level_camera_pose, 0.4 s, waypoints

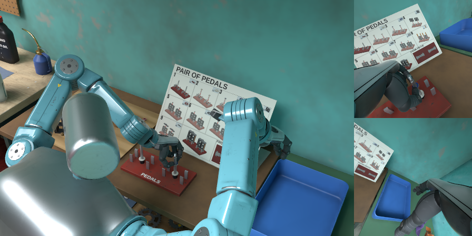R 220 706 756, 0 100 0, 83 0 56, 96, tips 15 -12 123, 21 106 124, 4 106 125. L 4 990 1045, 26 95 -19, -60 0 -80, 5, tips 18 -32 107, 19 -60 108, 6 -43 68. Base. Camera 1067, 1 60 80, 100 -1 0
R555676439500600500583500556096t500500500i500500500m500500500 L501747511526595481440500420005t500500500i500500500m500500500 B500500500

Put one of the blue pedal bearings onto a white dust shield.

L501754511532591476440500420002t500499499i500503499
